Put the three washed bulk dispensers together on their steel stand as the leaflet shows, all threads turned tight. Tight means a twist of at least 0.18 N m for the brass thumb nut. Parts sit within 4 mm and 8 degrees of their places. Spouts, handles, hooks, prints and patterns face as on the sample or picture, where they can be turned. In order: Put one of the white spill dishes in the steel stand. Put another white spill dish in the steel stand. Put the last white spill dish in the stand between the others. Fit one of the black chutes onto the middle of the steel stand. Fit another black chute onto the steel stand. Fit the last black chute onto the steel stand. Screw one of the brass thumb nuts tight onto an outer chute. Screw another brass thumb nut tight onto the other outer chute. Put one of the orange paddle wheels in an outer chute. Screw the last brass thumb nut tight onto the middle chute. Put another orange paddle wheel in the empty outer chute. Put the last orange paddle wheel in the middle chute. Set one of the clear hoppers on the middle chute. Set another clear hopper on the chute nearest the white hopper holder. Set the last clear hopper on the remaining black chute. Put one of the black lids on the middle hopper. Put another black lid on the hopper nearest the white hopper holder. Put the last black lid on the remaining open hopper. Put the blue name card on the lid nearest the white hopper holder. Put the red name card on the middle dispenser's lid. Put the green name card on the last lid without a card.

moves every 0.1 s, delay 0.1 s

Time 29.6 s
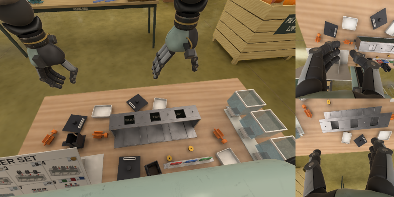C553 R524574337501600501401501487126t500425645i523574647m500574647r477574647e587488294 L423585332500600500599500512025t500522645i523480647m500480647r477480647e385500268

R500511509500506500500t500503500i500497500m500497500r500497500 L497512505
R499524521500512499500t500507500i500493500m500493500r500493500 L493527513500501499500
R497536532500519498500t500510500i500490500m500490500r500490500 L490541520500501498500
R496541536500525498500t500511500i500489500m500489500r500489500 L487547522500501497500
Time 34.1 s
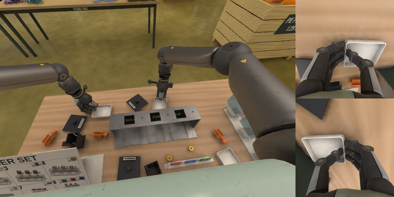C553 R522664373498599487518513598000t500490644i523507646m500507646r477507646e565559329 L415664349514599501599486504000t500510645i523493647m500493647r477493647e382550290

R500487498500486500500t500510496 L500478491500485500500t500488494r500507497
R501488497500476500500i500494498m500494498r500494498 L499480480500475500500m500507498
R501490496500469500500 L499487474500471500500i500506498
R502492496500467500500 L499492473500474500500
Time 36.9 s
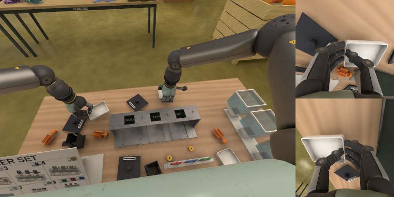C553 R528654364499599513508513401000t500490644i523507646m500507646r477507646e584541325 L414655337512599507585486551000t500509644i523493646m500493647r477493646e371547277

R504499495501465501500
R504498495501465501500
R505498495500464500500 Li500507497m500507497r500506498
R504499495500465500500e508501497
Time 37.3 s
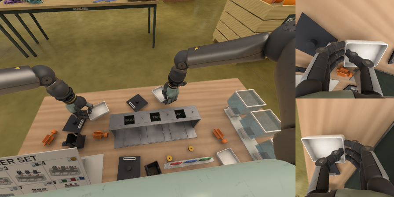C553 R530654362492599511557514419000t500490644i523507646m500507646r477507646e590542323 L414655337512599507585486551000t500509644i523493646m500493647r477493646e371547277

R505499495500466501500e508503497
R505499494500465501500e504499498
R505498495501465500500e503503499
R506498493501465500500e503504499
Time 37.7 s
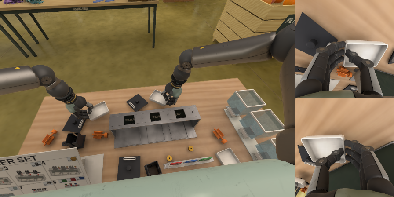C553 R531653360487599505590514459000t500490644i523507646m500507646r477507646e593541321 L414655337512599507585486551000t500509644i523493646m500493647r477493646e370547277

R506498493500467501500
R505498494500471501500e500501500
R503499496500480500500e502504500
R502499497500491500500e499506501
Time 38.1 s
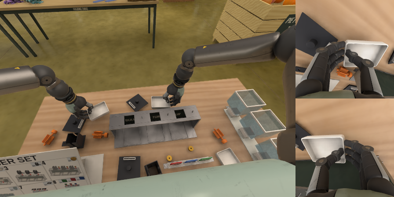C553 R534653358486599499599514507000t500490644i523507646m500507646r477507646e595541321 L414655337512599507585486551000t500509644i523493646m500493647r477493647e370547277

hold
R500499499
hold
hold
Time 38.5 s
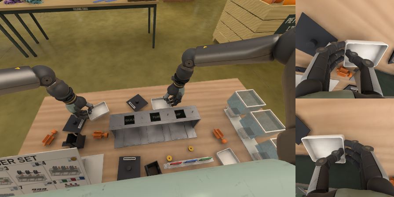C553 R534653357487599498598514515000t500490644i523507646m500507646r477507646e596543321 L414655337512599507585486551000t500509644i523493646m500493647r477493647e370547277

hold
R501496499 L500496499
R501491499e498492501 L500491499e501493502
R500485499e497485501 L501485499e502486503
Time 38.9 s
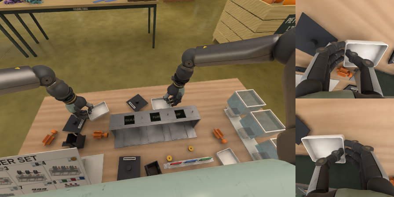C553 R534653357487599498598513515000t500490644i523507646m500507646r477507646e596543320 L414655337512599507585486551000t500509644i523493646m500493647r477493647e370547277

R500480499e498483501 L501480499e502482502
R501476499e499481500 L500476499e501481501
R500476500e499480500 L500476500e501481502
R501480499e498482501 L501480499e501482502
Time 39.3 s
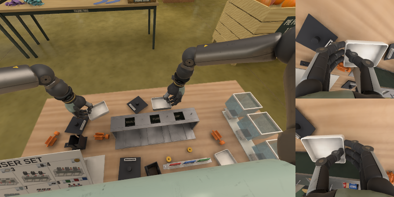C553 R534651357487599498598514515000t500490644i523507646m500507646r477507646e596541320 L414653337512599507585486551000t500509644i523493646m500493647r477493647e370546277

R501481499e498482501 L501480499e502482503
R501480499e498482501 L501479499e502481502
R500482499e498484501 L501482499e502484503
R500482499e498484501 L500483499e501483503
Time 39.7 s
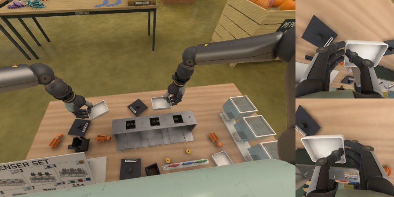C553 R534651357487599498598513514000t500490644i523507646m500507646r477507646e596541320 L414653337512599507585486551000t500509644i523493646m500493647r477493647e370546277

R500480499e498482501 L500480499e501481502
R501480499e498482501 L500479499e501482502
R501480499e498481501 L501479499e501481502
R501481499e498482501 L501481499e502481503
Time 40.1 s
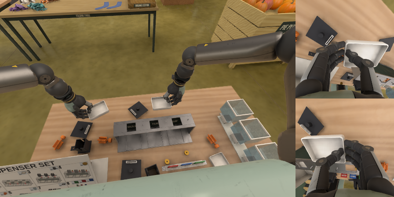C553 R534651357487599498598514515000t500490644i523507646m500507646r477507646e596541320 L414653337512599507585486551000t500509644i523493646m500493647r477493647e370546276

R500481499e498483501 L501482499e502483503
R500481499e498483501 L500480499e501483502
R500480499e498482501 L500480499e501482502
R501481498e498482501 L500481499e502482503
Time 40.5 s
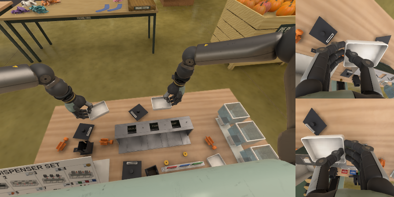C553 R534651357487599498598514514000t500490644i523507646m500507646r477507646e596541320 L414653337512599507585486551000t500509644i523493646m500493647r477493647e370546276

R501481498e498483501 L501481498e502482503
R501481499e498483501 L501480499e501481503
R500480499e497481502 L501480499t500489495i500506498m500508496e502481503
R500483499e496482502 L500483499e502481504
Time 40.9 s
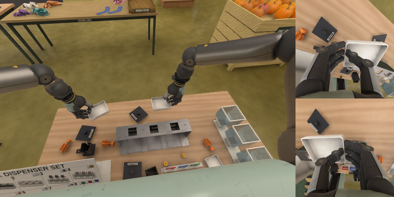C553 R534651357487599498598514514000t500490644i523507646m500507646r477507646e596542320 L414653337512599507585486551000t500509644i523493646m500493647r477493647e370546277

R501488499e497488502 L500488499e502487503
R501493499 L500493499e501494502
hold
R500499499
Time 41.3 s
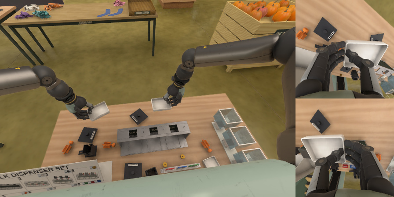C553 R534653357487599498598513514000t500490644i523507646m500507646r477507646e596543321 L414655337512599507585486551000t500509644i523493647m500494646r477493646e371547277

hold
hold
hold
B497502494
B490506480
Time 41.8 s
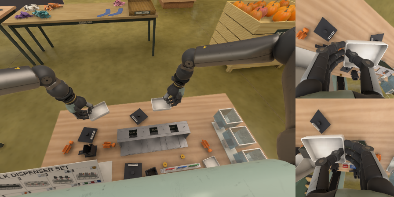C553 R534653357487599498598514514000t500490644i523507646m500507646r477507646e596543320 L414655337512599507585486551000t500509644i523493647m500494646r477493646e370547277

B482512463
B475518449
B470521440
B468522436
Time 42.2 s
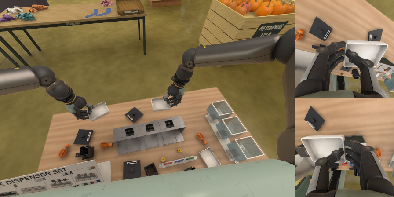C553 R534653356487599497598514514000t500490644i523507646m500507646r477507646e596542319 L414655336512599507585486551000t500509644i523493647m500494646r477493646e370547275

B470522438
B474519445
B479515456
B487509472
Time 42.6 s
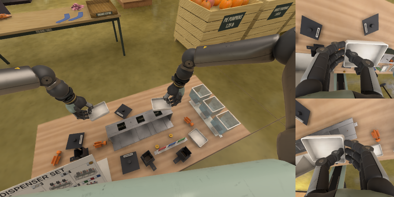C553 R534653358487599498598514515000t500490644i523507646m500507646r477507646e595543322 L414655338512599507585486551000t500509644i523493647m500494646r477493646e370547278

hold
hold
hold
hold
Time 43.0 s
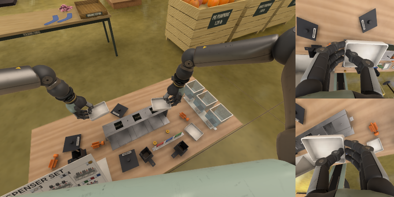C553 R534653358487599498598514515000t500490644i523507646m500507646r477507646e596543321 L414655338512599507585486551000t500509644i523493647m500494646r477493646e371547278

hold
hold
hold
hold
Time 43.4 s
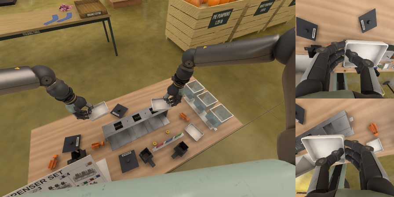C553 R534653357487599498598514514000t500490644i523507646m500507646r477507646e596543320 L414655337512599507585486551000t500509644i523493647m500494646r477493646e370547277

hold
hold
R501507486500504500500 L513501489500496500500
R502515472500509500500 L526504477500491500500
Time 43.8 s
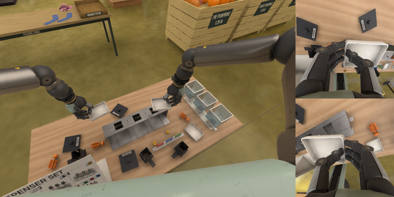C553 R534653357487599498598514514000t500490644i523507646m500507646r477507646e596543320 L414655337512599507585486551000t500509644i523493647m500494646r477493646e371547277

R506522461500515500500 L538506468500486500500
R509525456501519500500 L546505465501482500500
R511530454500524500500 L550507462501478500500
R510533456500528501500 L550508462500474500500e519511524
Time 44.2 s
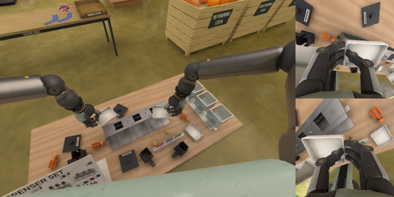C553 R536663343487599501599513494000t500490644i523507646m500507646r477507646e603549317 L430658325510599509573486567000t500509644i523493647m500494646r477493646e371550278

R507537461500531501500e508528493 L549511463500470500500e529514531
R503539467500532500500 L548513462500466500500e536519536
R495539479500530500500 L546516461500464500500e546524539
R489540491500527500500 L543521460500465500500
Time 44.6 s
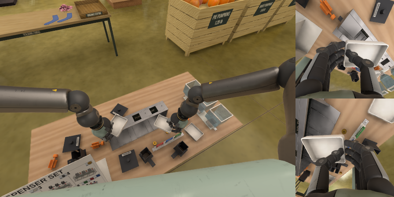C553 R539679326488599507586514451000t500490644i523506646m500507646r477507646e607562314 L451663309505599513537486592000t500509644i523494647m500494646r477493646e382557291

R481539506501525500500 L539528462500466500500
R475536519501524500500 L534535465500468500500
R472529527500521500500 L522542474500473500500
R474521529500516500500 L510544487501479500500
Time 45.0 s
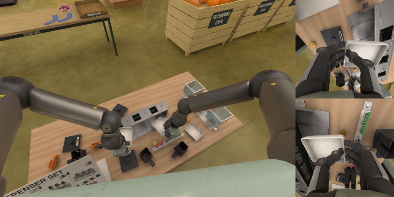C553 R531696328491599512560514422000t500490644i523507646m500507646r477507646e595576317 L468675293498599513488487598000t500509644i523494647m500494646r477493646e406573304

R478514525501511500500 L498544502501482499500e504528490
R485508519501506499500 L489542516500485499500
R492503510 L483536529500489500500
L480527536500494500500
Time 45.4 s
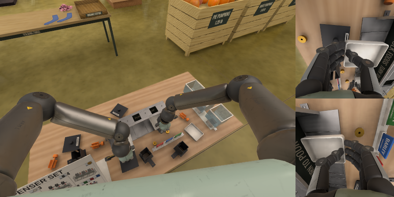C553 R522704339494599513545514412000t500490644i523506646m500507646r477507646e583583320 L469695293494599512461486591000t500509644i523494647m500494646r477493646e410587301

L483516532500497499500
L488509523
L493503512
hold
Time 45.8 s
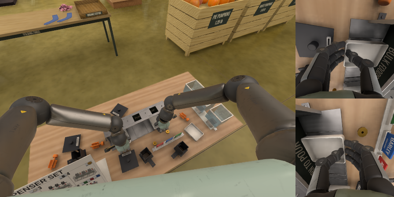C553 R522704340494599513545514412000t500490644i523506646m500507646r477507646e583583320 L462704307494599511455487589000t500509644i523494647m500494646r477493646e406587298

L500499500501500500500
R500499500 L500499499
hold
R499500500 L500500500
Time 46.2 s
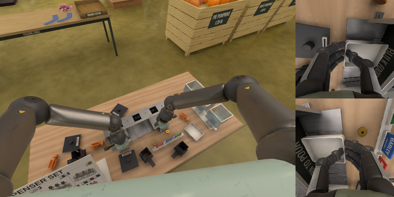C553 R522704340494599513545514412000t500490644i523506646m500507646r477507646e583583320 L461704308494599512455487589000t500509644i523494647m500494646r477493646e405587298

R497506505 L500507507498499499500
R496513509501501500500 L499513512496498497500
R497513506 L499513509497499497500e504502501
R499510501 L500510503e505502501
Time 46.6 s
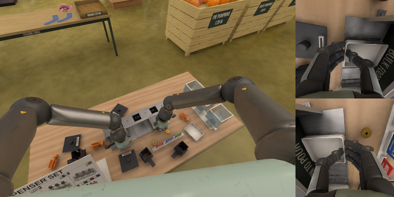C553 R520707343494599514545515412000t500490644i523506646m500507646r477507646e580585320 L461707311495600509454490588000t500509644i523494647m500494646r477493646e406588298

R500504499 L501504499500500500500i500506497m500507497e504503500
L500500498
hold
R500499499
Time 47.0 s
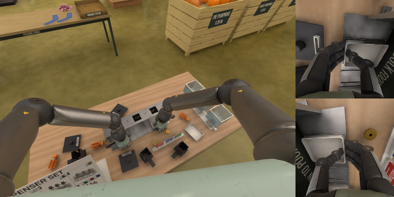C553 R520710343494599514544515412000t500490644i523506646m500507646r477507646e579587319 L461710312497600508454492588000t500509644i523494646m500494646r477493646e407589298

hold
Rt500511495i500495498
hold
R499500499 L499500499
